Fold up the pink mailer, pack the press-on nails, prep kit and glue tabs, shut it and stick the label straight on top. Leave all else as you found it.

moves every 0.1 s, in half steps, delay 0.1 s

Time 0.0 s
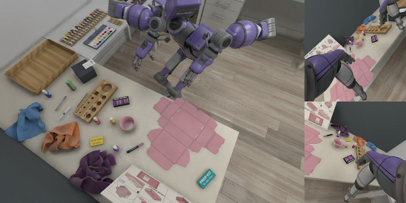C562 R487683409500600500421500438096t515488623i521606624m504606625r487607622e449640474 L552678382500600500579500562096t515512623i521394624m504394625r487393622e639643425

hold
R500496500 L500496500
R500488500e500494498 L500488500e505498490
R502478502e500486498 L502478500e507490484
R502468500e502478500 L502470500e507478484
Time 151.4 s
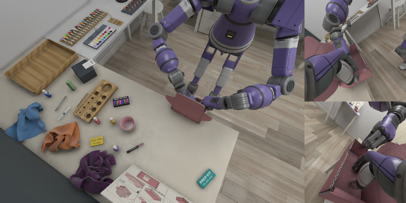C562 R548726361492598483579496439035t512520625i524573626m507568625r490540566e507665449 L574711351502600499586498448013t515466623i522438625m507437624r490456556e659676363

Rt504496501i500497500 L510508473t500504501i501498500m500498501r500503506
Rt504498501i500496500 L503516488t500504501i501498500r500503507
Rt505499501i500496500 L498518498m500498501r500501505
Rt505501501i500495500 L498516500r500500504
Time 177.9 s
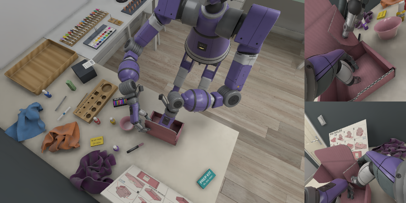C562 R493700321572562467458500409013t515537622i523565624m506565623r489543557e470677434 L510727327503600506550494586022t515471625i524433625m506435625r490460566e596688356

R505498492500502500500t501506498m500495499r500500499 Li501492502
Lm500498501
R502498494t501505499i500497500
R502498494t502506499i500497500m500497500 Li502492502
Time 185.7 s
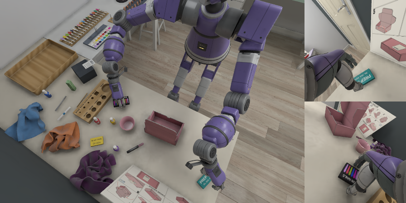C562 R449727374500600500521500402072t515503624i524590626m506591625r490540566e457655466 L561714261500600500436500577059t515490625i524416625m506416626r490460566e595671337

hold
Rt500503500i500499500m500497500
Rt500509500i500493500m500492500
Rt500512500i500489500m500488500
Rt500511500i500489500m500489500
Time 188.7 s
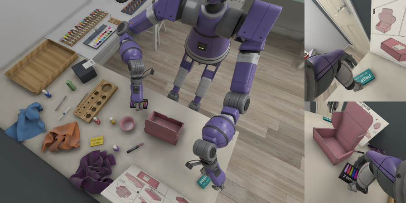C562 R482709358500600500491500400051t515513624i524580625m506580625r490543555e461667454 L561714261500600500436500577059t515490625i524416625m506416626r490460566e595671337

R587484456500524500500e548552413 Le506498494
R591484456500524500500e558548408
R589484456500524500500
R585486454500524500500
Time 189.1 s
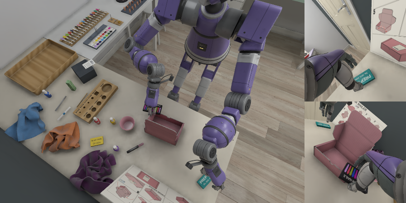C562 R502705348500600499472499404051t515513624i524580625m506580625r490543555e472679435 L561713260500600499436500577059t515490625i524416625m506416626r490460566e596671337

R576488449500522500500
R538500436500514502500
R496516434
R481534447500502500500
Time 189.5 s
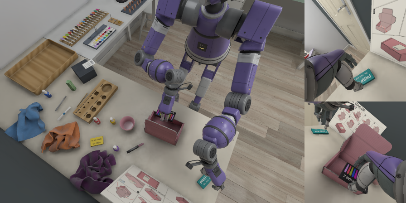C562 R516704337500600500458500409051t515513624i524580625m506580625r490543555e486684417 L561714261500600500436500577059t515490625i524416625m506416626r490460566e596671337

R486550469e502500498
R491560485
R494560494
R496560498
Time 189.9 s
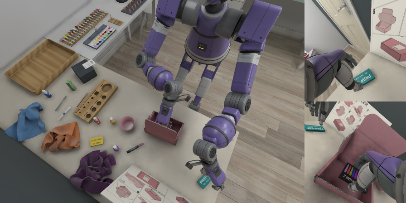C562 R514713328500600500457500410051t515513624i524580625m506580625r490543555e488683415 L561714261500600500436500577059t515490625i524416625m506416626r490460566e596671337

R498552498
R498540498
R500530498t500507500i500497500m500496500
Rt500502500i500499500m500499500
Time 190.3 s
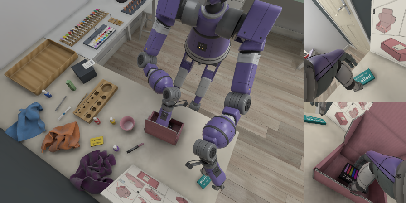C562 R513725327500600500457500410051t515513624i524580625m506580625r490543555e490686417 L561714261500600500436500577059t515490625i524416625m506416626r490460566e596671337

R500504500t500499500i500501500m500501500
Rt500499500i500501500m500501500
Rt500498500i500502500m500502500
Ri500502500m500502500
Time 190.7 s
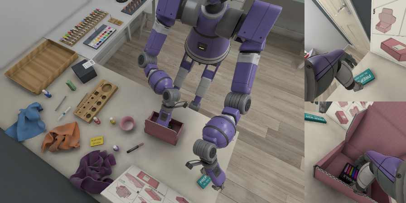C562 R513727327500600500457500410054t515512624i524581626m506581625r490543555e490686418 L561714261500600500436500577059t515490625i524416625m506416626r490460566e596671337

hold
hold
hold
R500486500 L502526500
R500474500t500503500i500497500m500498500r500497511 L504552498500502500500
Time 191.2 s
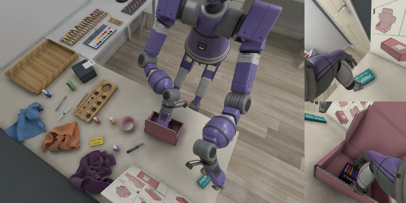C562 R513726327500600500457500410057t515510624i524583625m506582625r490543555e490686418 L561714260500600500436500577059t515490625i524416625m506416626r490460566e596671337

R500474500t500505500i500498500r500497510 L504552498
R500474500t501509499i499496499m500496499r500499506 L502540500
R500456502t501509499i499496500m500495499r500501498e487488489 L502532500
R504436506t500502500i500496500m500496500r500500502 L500524500t500496500i500503500m500503500
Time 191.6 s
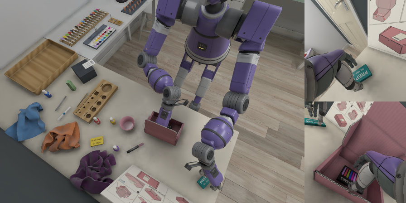C562 R513720327500600500457500410048t515517624i523579625m506579625r490540564e490685417 L562725260500600500437500577059t515490625i524416625m506416626r490460566e595673338

R507428514t500501500i500498500m500499500r500500502 L500514500t500491500i500508500m500509500
R512430525t499498501m500499501r500500503 Lt500488500i500512500m500513500
R519448545r500500501 Lt500497500i500505500m500505499
R518468565 L500496500t501495499i500502500m500503499r500500499
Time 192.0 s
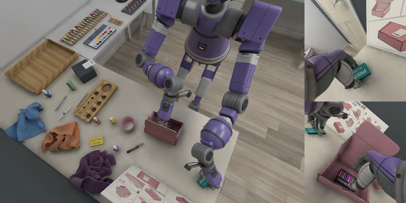C562 R515705332500600499457499410043t515518624i523577625m506577625r490541565e487683414 L562727260500600500437500577041t515481625i524425625m506426626r490460566e594673339

R483478569e469500546 L500476500t501491498i499503499m500503498r500500497
R442480564e446488561 L500452500m500504499
R420480557e441480568 L498444500i500505499m500505499r500500497
R420480553e443478568 L500446500r500500497
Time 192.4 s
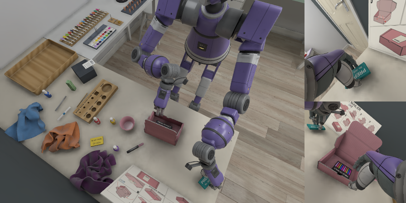C562 R508700346500600499457499410044t515517625i523577625m506576626r490540566e481683424 L562721260500600500437500577038t515479624i523425625m506426625r490460563e595673338

R452488531 L500466500
R485498509 Lt500493499r500500497
R498500498
Lr500499497
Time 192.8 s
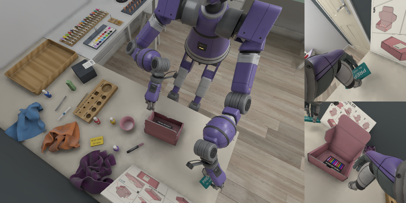C562 R500698352500600499457499410044t515517625i523577625m506576626r490540566e473679433 L562715260500600500436500577038t515479624i524426625m506427625r490460560e596672337

R496500500t500498500i500501501m500502500 L497498508500502500500
R480498495498508498500 L491494542500514500500
R463498488498516498500i500502500 L485490581500528500500i499503500r500499498
R455498485498518498500t500498500m500502500 L479486599500534500500
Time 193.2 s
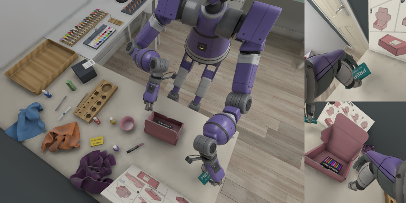C562 R497697351501600499453499412046t515516625i523578626m506578626r490540566e473679433 L561714267500600499443500582038t515480624i524426625m506427625r490459558e599674339

R453496485496518498500i500502500 L479486601502534500500
R453496485496518498500t500497500i500503500m500503500 L479486599502534500500e546526531
R453498485498518498500i500502500 L477486599502534500500r499499500e540520527
R453498485498518500500t500496500i500503500m500503500 L479488601502534498500e534518528
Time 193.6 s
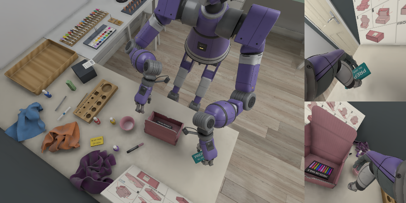C562 R486697347503600497441499419051t515514625i523580626m506580626r490540566e472678433 L556710289499600499466501594038t515479624i523426625m506427625r490458556e610683348

R455496485496518500500t500498500 L479488599502534498500e528516528
R455496485496518498500t500496500i500503500m500503500 L475486599502534500500e521514523
R453496485496518498500t501498500 L469486598502534500500e513512521
R453496485498520498500t501496500i500503500m500504500 L460488592500536500500e497510516
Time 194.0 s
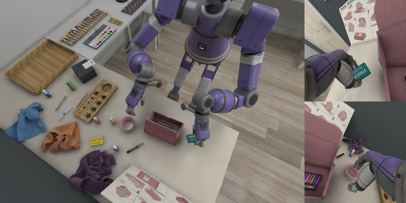C562 R476696344504600494431498428057t514511625i523583626m506583626r490540566e471677432 L550707311500600500491500600038t515480624i523426625m506427625r489457556e616686354

R453496485498520500500 L447488581500536500500e479508511
R453498485496518500500t500496500i500504500m500504500 L431490572502536500500e460508503
R453496485496518498500 L420488563502534500500e446504500
R453498485498518498500t500497500i500504500m500503500 L414490558502534500500e438500500
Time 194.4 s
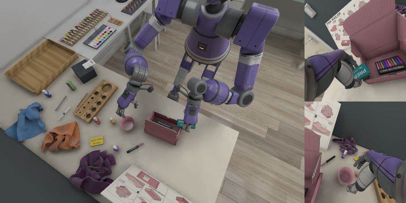C562 R466695340504600491421498439065t515507625i523587626m506587626r490540566e470676429 L537705328500600500518500598038t515479624i523426625m506427625r489457556e613688356

R453496483496518498500t500497500i500503500m500503500 L414490550500534500500e438496498
R453498485496518498500t500497500i500503500m500503500 L416496535500532500500
R455498485496518500500t500496500i500503500m500503500 L421500511502526500500
R455496485496518500500m500503500 L439512478502516502500
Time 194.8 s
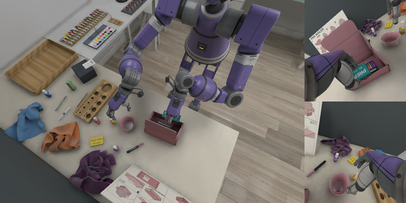C562 R455695337505599489413498451072t515504625i523591626m506591626r490540566e470674426 L519703337501600500542500591038t515479624i523426625m506427625r489457556e599688356

R455498485498518498500t500496500i500503500m500504500 L463528451
R453496485498520498500 L481546459
R455496485496520498500t500497500i500504500m500503500 L491558477
R455496485496518500500 L499560488
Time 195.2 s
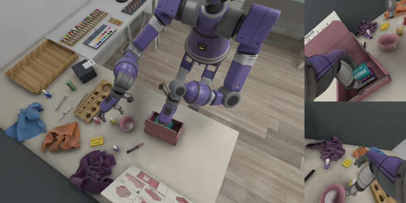C562 R445694333505599486407499464080t515499625i524594626m506594626r490540566e470672421 L511711330500600501546500589038t515479624i523426625m506427625r489457556e594686354

R453496485498518500500t500497500i500504500m500503500 L501556492e514506507
R455496485498518498500i500502500 L500542496e510502503
R459498485496516498500 L500530498t499495499m500503499
R474498492498510500500 L500516500t500498500i500501500m500501500
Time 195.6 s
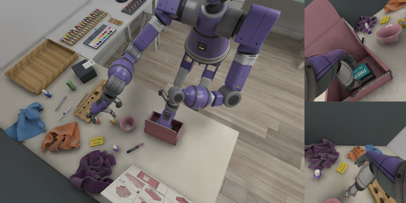C562 R435693329504599484403501477086t515496625i524598626m506597626r490540566e470669415 L510722329500600500546500589038t515480624i523426625m506427625r489457556e596688356

R492498497 L500504500t500501500i500499500m500499500
R500500500 Li500498500
Lt500502500i500498500m500498500
Lt500502500i500497500m500497500
Lt500504500i500496500m500496500
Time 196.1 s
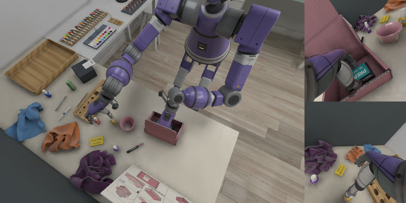C562 R433693329504599483402500480087t515496625i524598626m506598626r490540566e470667413 L510723329499600500546500589042t515482624i523424625m506425625r489457556e597688357

Li500497500r500501503
Lr501502506
Lm500499500r501503507
Lr501501506
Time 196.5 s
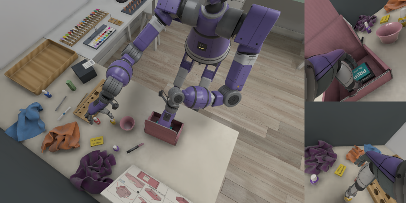C562 R433693329504599483402500480087t515496625i524598626m506598626r490540566e470667413 L510723329499600500546500589049t515485624i523421625m506421625r490459560e597688357

Lr500501504
hold
Lr500500502
hold
R498500498 L500498500
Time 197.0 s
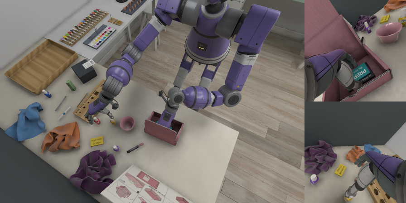C562 R433693329504599483402500480087t515496625i524598626m506598626r490540566e470667413 L510723329499600500546500589049t515485624i523421625m506421625r490460566e597688357

R493500491 L500486500
R489502483 L500476500t500498500i500503500m500503500
R485502481 L500474500t501496500i500502500m500502500r500500499
R485502481 L500474500t500498500r499500500
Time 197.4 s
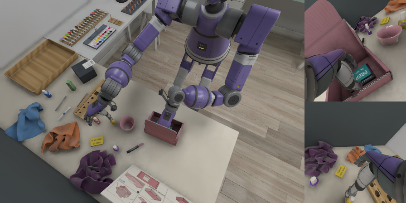C562 R431693326504599483402500480087t515496625i524598626m506598626r490540566e470666412 L511719329499600500546500589047t515485624i523422625m506422625r490460566e596688356

R485502481 L502456504i500501500r499500500
R485500481 L505438510t500495500i500503500m500503500r500500499
R485500481 L512438527t500499500i500502500m500502500r501500500
R485502481 L523450542t500499500m500501500
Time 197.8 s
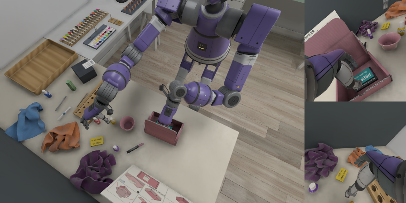C562 R428694322504599483402500480087t515496625i524598626m506598626r490540566e471663407 L511708330499600500546500589042t515481624i523425625m506424625r490460565e595686354

R487502481 L539462543t500495499i500503499m500503499r500500499e516504499
R485500481 L556468534500500498500t500499500i500501500m500501500r500500501
R485502479 L570466503t500496500i500503500m500502500r500500499
R485502479 L580462473t500501501i500501501r500500501
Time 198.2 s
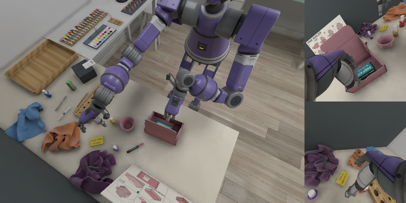C562 R424694318504599483402501480087t515496625i524598626m506598626r490540566e472660402 L521700338499600500546500589037t515478624i523427625m506426625r490460566e598687355

R485502481 L587462460502504502500t500498500i500501500
R487502481 L585462458506508506500t500494499i500503499m500503499r500500498e590480478
R485500481 L583464457509514511500t500499500i500501500m500501500r500500501e603472483
R485500481 L581466459513520515500i500501500m500502500e613468495
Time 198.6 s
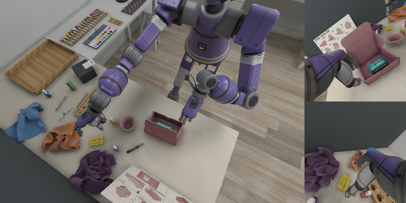C562 R421695313504599483402501480087t515496625i524598626m506598626r490540566e473655397 L540691330496600503550500587031t515475624i523429625m506428624r490460565e615685350

L581466459515524519500t500499500i500501500r500500501e616464508
L577468461515526519500t500501500i500501500
R500500500 L577468461515524519500t500497500i500502500
L573468463515522519500t500501500i501500500
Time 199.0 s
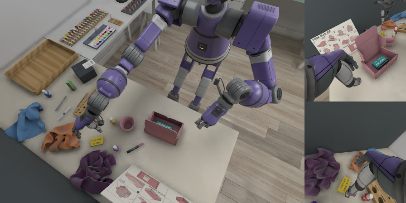C562 R420695312504599483402500480087t515496625i524598626m506598626r490540566e474651394 L557684322484597515565499576031t515475624i523430625m506429625r490460566e640677351

L544478477509514513500
L515492491i500499500
hold
hold
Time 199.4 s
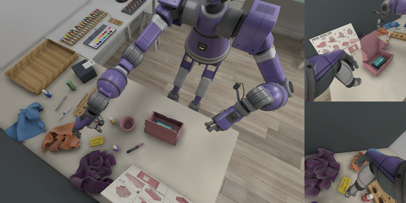C562 R420695311504599483402500480087t515496625i524598626m506598626r490540566e474651394 L565680318478595522571500570031t515476624i524430625m506429625r490460566e651671354

R500502500 L500502500
R502516500e500520500 L500514502e506502496
R502536502e502548498 L500532502502500498500e517506491
R502552502502500498500e506568496 L500546502e523512489
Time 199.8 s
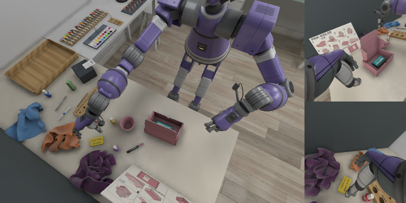C562 R420698312504599483402500480087t515496625i524598626m506598626r490540566e474653394 L565683318478595522571500570032t515476624i524430625m506429625r490460566e651671354

R500550500e507568492 L500548500e523516491
R500546500e506566494 L500546500e520518493
R498536498e504560494 L500538500e517518491
R498534498498500502500e506560494 L500538500e515516491
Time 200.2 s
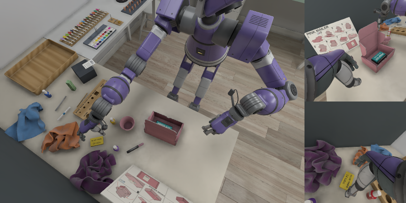C562 R420709312505599484402501480087t515496625i524598626m506598626r490540566e476668393 L565693318479595523571499570032t515476624i524430625m506429625r490460566e656675352

R498526498e506554494 L498530498e515510489
Re507542490 L498516498498500502500e515500487
R500498498 L500502500e511492493
hold
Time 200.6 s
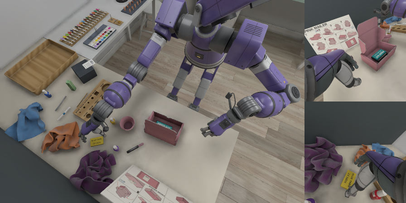C562 R420713311504598483402500480087t515496625i524598626m506598626r490540566e477679391 L564699318478595522571500570032t515476624i524430625m506429625r490460566e659677350

hold
hold
hold
R496524496504500502500
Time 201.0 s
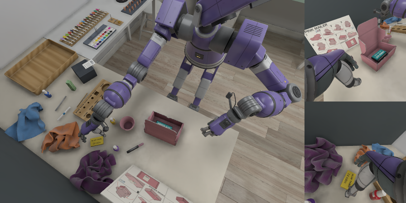C562 R420713311504598483402500480087t515496625i524598626m506598626r490540566e477679391 L564698318478595522571500570032t515476624i524430625m506429625r490460566e660676349

R493546491508502503500
R493550491510502503500
R495540492508500503500
R496532496
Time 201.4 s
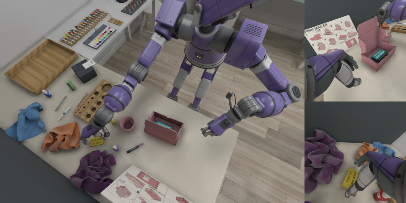C562 R419722310502599489402500480087t515496625i524598626m506598626r490540566e478676388 L565698318478595522571500570032t515476624i524430625m506429625r490460566e660676349

R498524500
R500522500
R500518500
R500512500
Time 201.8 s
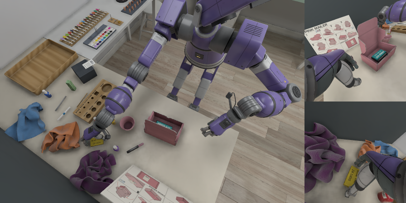C562 R418727310502599490402500480087t515496625i524598626m506598626r490540566e479673386 L565698318478595522571500570032t515476624i524430625m506429625r490460566e660676349

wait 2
Rt500501500i500498500m500498500
Rt500507500i500492500m500492500
Rt500510500i500489500m500488500
Rt500510500i500489500m500488500
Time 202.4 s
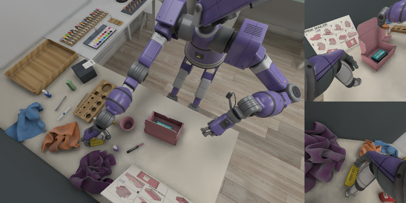C562 R418728310501599489402499480083t515498625i524595626m506596625r490540566e479673385 L565698318478595522571500570032t515476624i524430625m506429625r490460566e660676349

Rt500508500i500496500m500495500
Rt500497500i500501500m500495500
Rt500502500i500499500m500498500
Rt500506500i500496500m500496500r500500497
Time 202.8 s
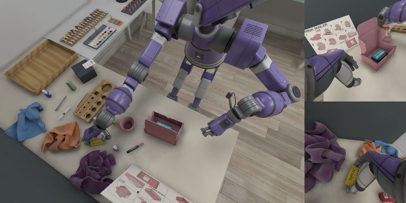C562 R418728310501599489402499480068t515505625i524588626m506588625r490540566e479673385 L565698318478595522571500570032t515476624i524430625m506429625r490460566e660676349

Rt500508500
R502502500t500507500i500496500m500495500r500500497
R502500500t500507500i500495500m500494500r500500497
R502482500
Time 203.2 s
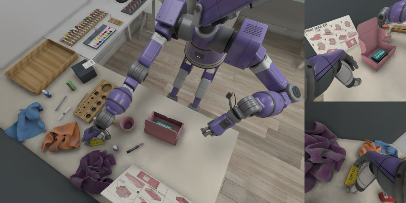C562 R418728310501599489402499480066t515506625i524587626m506588625r490540563e479673385 L565698318478595522571500570032t515476624i524430625m506429625r490460566e660676349

R502462502r500500497
R505454510t501508500r500501497
R511458521
R514462527m500496499r500501497
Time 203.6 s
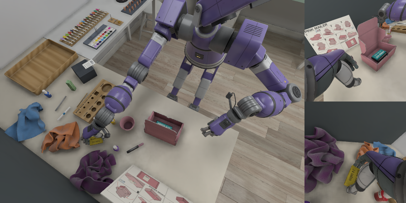C562 R419721311502599489402499480066t515505625i524586626m506586626r490541560e479676388 L565698318478595522571500570032t515476624i524430625m506429625r490460566e660676349

R516466525
R511480515
Rr500501499
hold
